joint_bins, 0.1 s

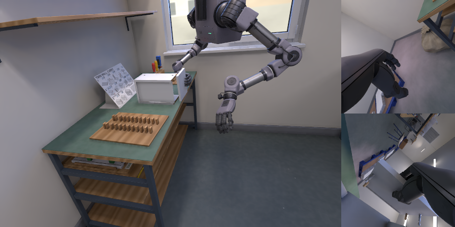R joints -40 42 109 127 -74 151, 180 -193 925, 63 78 -2, -77 63 -9, 10, tips 16 35 124, 22 60 125, 5 59 125, -12 57 122, -30 55 109. L joints -52 24 122 -39 -55 60, 200 446 900, -5 40 -92, -90 -42 -13, 65, tips 15 -6 124, 24 -87 125, 5 -87 125, -14 -86 122, -36 -87 109. Torso joints 559. Base. Camera 632 1117 1417, -21 -86 -47, -95 29 -11

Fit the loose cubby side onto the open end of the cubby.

128 128 128 128 128 128 0 128 128 128 128 128 128 128 128 128 128 128 128 128 128 128 128 128 128 128 128 128 173 128 128 128 128 128 128 128 128 128 128 128 128 128 128 128 128 128 128 128
